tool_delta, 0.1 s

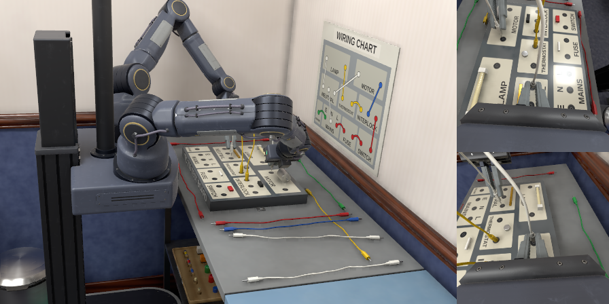R 186 673 1618, -20 64 74, 96 0 26, 11. L 47 671 1744, 16 79 -59, -96 0 -27, 10. Base. Camera 750, 2 37 93, 100 -6 0

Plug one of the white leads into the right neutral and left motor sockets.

R495500503500500500490 L495500506501500500490 B500500500
